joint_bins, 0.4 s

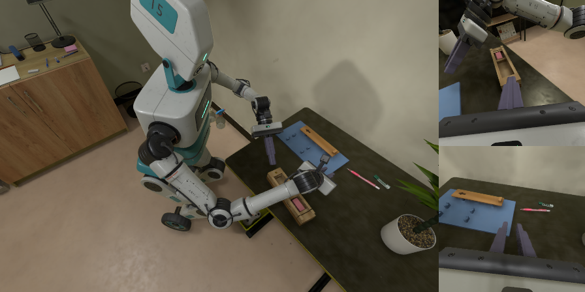R joints 50 19 -30 80 -121 66 -22, 671 -57 79, 52 62 -59, 77 -64 0, 23. L joints 40 32 -49 122 -124 58 1, 448 -53 77, 35 -77 -53, -91 -41 0, 0. Torso joints 217. Base. Camera 358 -596 855, -16 59 -79, 97 23 -2

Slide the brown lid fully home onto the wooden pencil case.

152 81 110 78 94 109 146 46 127 129 128 129 128 128 128 0 128 128 128 128
